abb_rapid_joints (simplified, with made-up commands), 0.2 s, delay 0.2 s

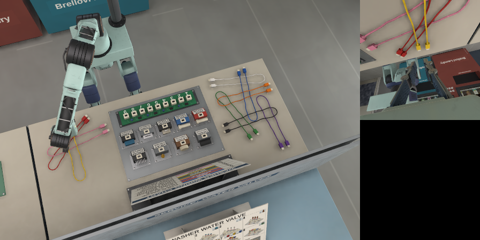R joints 9 49 -26 92 1 76 148, 346 -239 97, -61 1 -79, -1 -100 -1, 24. Torso joints 390. Base. Camera 1037 26 1550, -33 15 -93, 34 94 3
MoveAbsJ [8.6,48.6,-25.6,91.6,0.8,76.4,147.8], v10, fine, tool0;
g_MoveTo 23.9;
Set_torso [390.3];
Set_base [0.0,0.0,0.0];

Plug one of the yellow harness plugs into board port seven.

MoveAbsJ [10.9,55.7,-25.4,87.1,3.5,77.0,149.8], v150, fine, tool0;
Set_base [-0.1,0.1,0.0];
